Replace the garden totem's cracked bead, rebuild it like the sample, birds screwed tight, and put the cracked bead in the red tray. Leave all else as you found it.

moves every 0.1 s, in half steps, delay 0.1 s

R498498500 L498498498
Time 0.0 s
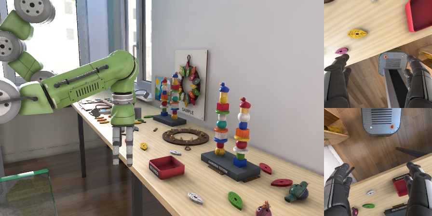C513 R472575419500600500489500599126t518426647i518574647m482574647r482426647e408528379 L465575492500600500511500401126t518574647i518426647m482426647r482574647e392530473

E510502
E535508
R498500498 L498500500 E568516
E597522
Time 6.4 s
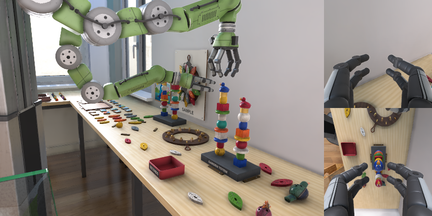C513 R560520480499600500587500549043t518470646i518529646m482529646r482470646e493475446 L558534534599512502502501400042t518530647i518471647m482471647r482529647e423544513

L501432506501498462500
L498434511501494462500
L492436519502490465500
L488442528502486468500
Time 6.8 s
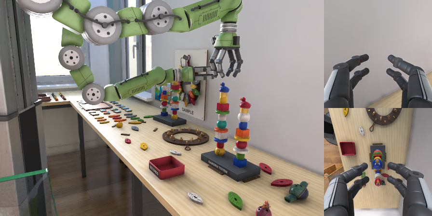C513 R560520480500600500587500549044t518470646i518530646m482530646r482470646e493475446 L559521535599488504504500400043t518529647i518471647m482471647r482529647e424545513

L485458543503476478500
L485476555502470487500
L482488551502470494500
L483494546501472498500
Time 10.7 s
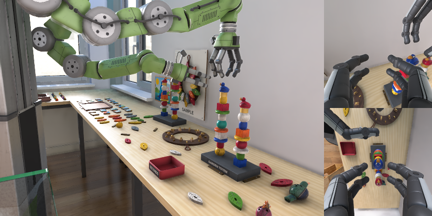C513 R560520479500600501587500549044t518470646i518530646m482530646r482470646e492476446 L541530501593535510511500401043t518529647i518471647m482471647r482529647e406515510

L436512423498516521500
L440510428500514517500
L453508444501510513500
L468506462500506507500
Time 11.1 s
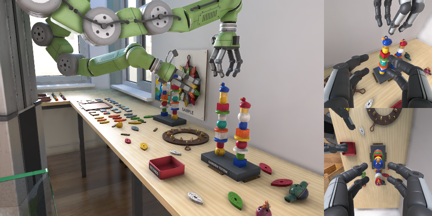C513 R560520479500600501587500549044t518470646i518530646m482530646r482470646e492476446 L529533486588547501500500400043t518529647i518471647m482471647r482529647e402514513

L483502482
hold
L498498499
hold
hold
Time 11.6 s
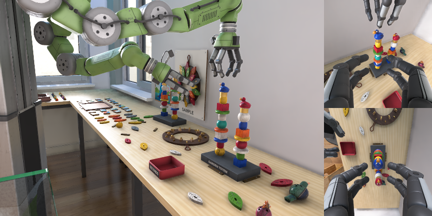C513 R560520479500600501587500549044t518470646i518530646m482530646r482470646e492476446 L525534481587550498498500400043t518529647i518471647m482471647r482529647e401514514

hold
L497500501
hold
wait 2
R497514498
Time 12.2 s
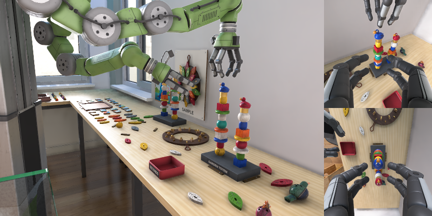C513 R560520479500600501587500549044t518470646i518530646m482530646r482470646e492476446 L525534481587550498498500400043t518529647i518471647m482471647r482529647e401514514

R496532499t500502500i500498500m500498500r500502500
R496548499t500505500i500495500m500495500r500505500
R496554499
R497544498t500505500i500495500m500495500r500505500
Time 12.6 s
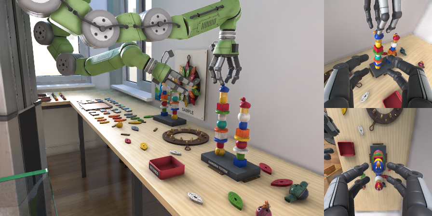C513 R560529480500600500587500549036t518474646i518526646m482526646r482474646e492483446 L525534481587550498498500400043t518529647i518471647m482471647r482529647e401514514

R497530498t500505500i500496500m500496500r500504500
R498512499i500496500m500496500r500504500
Rt500505500i500496500m500496500r500504500
R497498498t500504500i500496500m500496500r500504500
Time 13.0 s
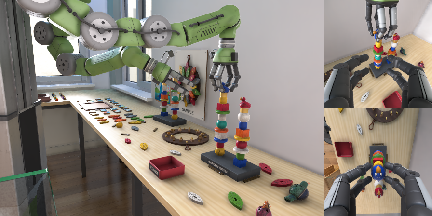C513 R560534480500600500587500549026t518479646i518521646m482521646r482478646e491486446 L525534481587550498498500400043t518529647i518471647m482471647r482529647e401514514

Rt500504500i500496500m500496500r500504500
Rt500504500i500496500m500501500r500504500
Rt500504500i500496500m500501500r500504500
Rt500504500i500496500r500499500
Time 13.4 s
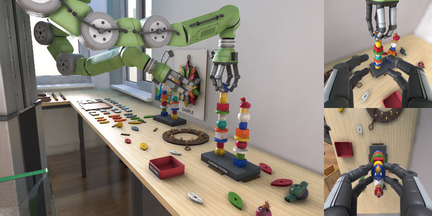C513 R560534480500600501587500549017t518484646i518518646m482521647r482481647e491486446 L525534481587550498498500400043t518529647i518471647m482471647r482529647e401514514

R497500498498494499500t500505500i500499500r500499500
R497500498498458499500t500501500m500499500r500502500
R497498498500418500500t500506497i500489496m500489497r500512496
R498498499500402500500t500511495i500479491m500480493r500521492
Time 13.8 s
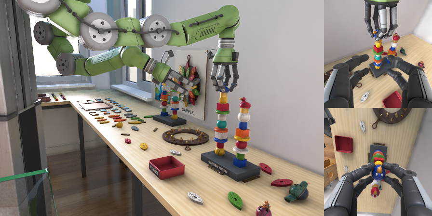C513 R559534480500600500574500567014t519487646i518517647m482521647r482481647e491486446 L525534481587550498498500400043t518529647i518471647m482471647r482529647e401514514

R499498497500398500500t500514493i500475488m500476490r500527488
R498498499500398500500t500514493i500473487m500476489r500530486e498474499 Le501502498
R497496498500398500500t499510495i500479490m500481491r500525489
R497496498500398500500e500492500
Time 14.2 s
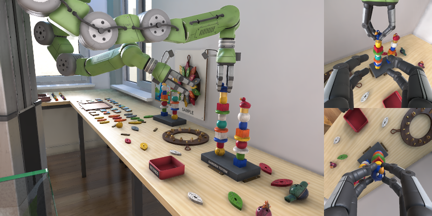C513 R560534479500600500496500600006t519491644i518514646m482516645r482481647e491480446 L525534481587550498498500400043t518529647i518471647m482471647r482529647e401514514

R497496498500400500500e500504500
R496496499500398500500
R496496499500398500500e500498500
R496496499500398500500t500511494i500478489m500480491r500526488
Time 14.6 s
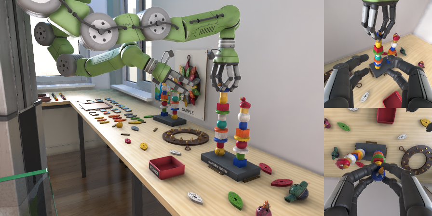C513 R560534479500600500428500569007t519491644i518514646m482516645r482481647e490480446 L525534481587550498498500400043t518529647i518471647m482471647r482529647e401515514

R496496499500398500500t500513493i500475487m500477489r500529486
R496496499500398500500t500515492i500472485m500474487r500532484
R496496499500400500500t499515491i500471484m500473486r500533483
R496496499500398500500t499510495i500478490m500479491r500526489
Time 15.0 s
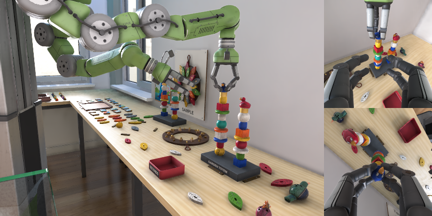C513 R560534479500600500400500509006t519492644i518513645m482516645r482481647e490478446 L525534481587550498498500400043t518529647i518471647m482471647r482529647e401516514

R496496499500398500500t499499500i500493497m500492498r500512496
R496496499500398500500t499491502i500503501m500501501r500502500
R496496499500398500500t499491502i500504501m500502501r500501500
R497498498500400500500t499491503i500504501m500502501
